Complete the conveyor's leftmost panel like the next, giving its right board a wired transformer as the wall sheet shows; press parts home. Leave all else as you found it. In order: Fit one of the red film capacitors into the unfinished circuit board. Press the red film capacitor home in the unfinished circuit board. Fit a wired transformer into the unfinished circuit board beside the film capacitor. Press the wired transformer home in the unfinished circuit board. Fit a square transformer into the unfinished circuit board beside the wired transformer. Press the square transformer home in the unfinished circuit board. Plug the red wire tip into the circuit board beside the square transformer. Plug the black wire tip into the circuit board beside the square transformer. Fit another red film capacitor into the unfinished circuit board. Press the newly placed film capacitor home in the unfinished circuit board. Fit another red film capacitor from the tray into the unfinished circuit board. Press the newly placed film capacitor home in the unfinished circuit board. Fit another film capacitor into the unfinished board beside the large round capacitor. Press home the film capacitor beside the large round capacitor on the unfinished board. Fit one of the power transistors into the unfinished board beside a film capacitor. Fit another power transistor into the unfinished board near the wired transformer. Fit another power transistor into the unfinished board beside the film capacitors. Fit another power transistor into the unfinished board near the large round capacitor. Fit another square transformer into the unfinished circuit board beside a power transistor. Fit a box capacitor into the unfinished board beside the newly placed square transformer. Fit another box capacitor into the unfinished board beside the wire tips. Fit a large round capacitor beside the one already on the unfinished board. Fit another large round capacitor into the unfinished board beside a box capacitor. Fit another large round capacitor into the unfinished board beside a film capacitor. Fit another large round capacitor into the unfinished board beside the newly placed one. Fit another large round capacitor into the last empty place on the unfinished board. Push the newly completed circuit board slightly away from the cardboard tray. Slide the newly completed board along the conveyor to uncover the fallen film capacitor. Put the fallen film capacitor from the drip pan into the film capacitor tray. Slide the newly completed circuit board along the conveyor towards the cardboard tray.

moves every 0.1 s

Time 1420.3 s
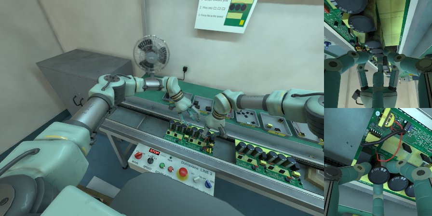C543 R568639347497600501409497540027t500480644i519511645m481511645e604546288 L547626359559573465514534593036t500526647i523487647m478487647e464564337 E522542

R502501498t500528484i464479472m537478471
Rt500510495i486491493m515491493
Rt500499500i500500501m500500501
Rt500499500i501501500m499501500
hold
R503499497
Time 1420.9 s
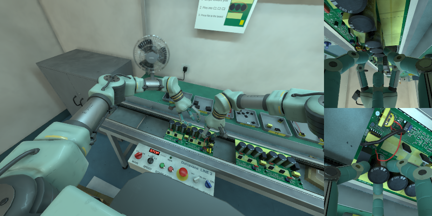C543 R568639347497600501409497540032t500477645i521513646m479512646e604546288 L547626359559573465514534593036t500526647i523487647m478487647e464564337 E522542

R502496497t500501499
R502491498
R502486498m502499499
R502481498i498499499
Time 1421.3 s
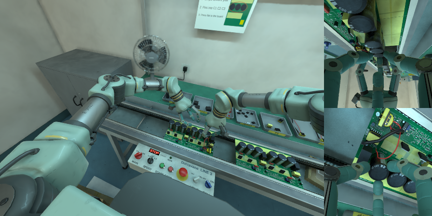C543 R568636347497600501409497540032t500478644i521513646m479513646e604544287 L547626359559573465514534593036t500526647i523487647m478487647e464564337 E522542

R502478497i499499499m501499499
R502485497t500498501i501500500m498501500
R502493498t500497502i503501501
Rt500496502m497501501
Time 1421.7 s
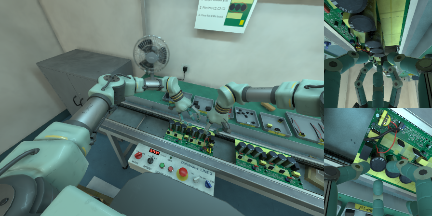C543 R568630347497600501408497540033t500476645i521512646m478513646e605540286 L547626359559573465514534593036t500526647i523487647m478487647e464564337 E522542

hold
Rt500498501
R504501498t500503501i497498501m503499501
R516499500m504498500
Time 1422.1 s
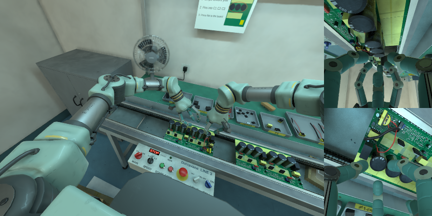C543 R569630347497600501408497540035t500475647i522513647m478513647e605540286 L547626359559573465514534593036t500526647i523487647m478487647e464564337 E522542

R528496502500499499500t500505500i496498500
R531498502500493499500t500505500i495497500m505497500
R525502500500487499500t500505500i495497500m504497500
R518507498500482499500t500505500i495497500m504497500
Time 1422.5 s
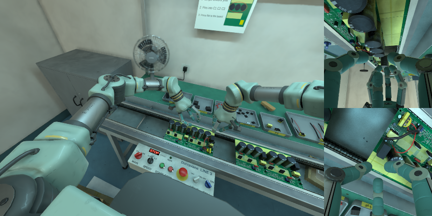C543 R578629348498600500405498531023t500481647i517510647m483510647e608540284 L547626359558573465514534593036t500526647i523487647m478487647e464564337 E522542

R514508498501479499500t500505500i495497500m505497500
R512509498501478499500t500505500i495497500m505498500
R512509498500478499500t500505500i495497500m505498500
R513509497500479499500t500505500i495497500m505497500
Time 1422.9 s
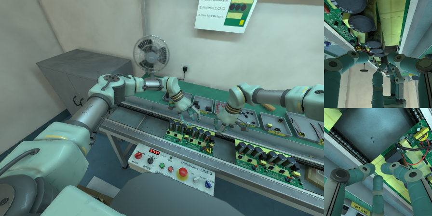C543 R582632348499600500400499503011t500487647i511506647m488507647e610543284 L547626359559573465514534593036t500526647i523487647m478487647e464564337 E522542

R513509497500479499500t500505500i494497500m505497500
R513509498500478499500t500505500i494497500m505497500
R512509498500478499500t500505500i494497500m505497500
R511511498500480499500t500505500i496498499m505497500
